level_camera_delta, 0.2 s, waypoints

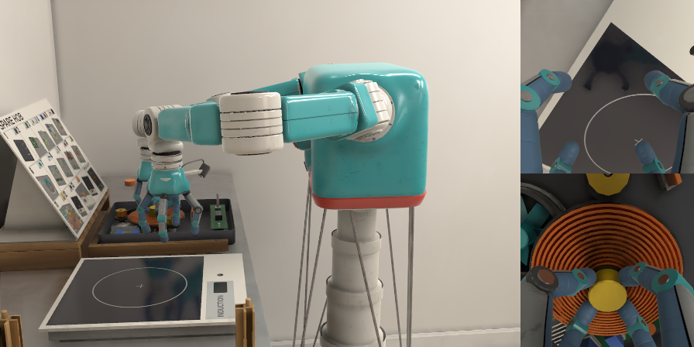R -268 430 1396, 1 100 0, 36 0 -93, 30, tips 0 -22 122, 22 0 123, 0 22 123, -22 0 123. L -182 381 1096, 1 100 0, 100 -1 -9, 83, tips 0 49 124, 48 0 124, 0 -47 124, -47 0 123. Base. Camera 1296, 0 24 97, 100 0 0

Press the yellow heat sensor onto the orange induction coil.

R500501500500500500505t500497500i501500500m500502500r498500500 L490499457500482500543t500523500i525500500m500475500r475500500 B500500500
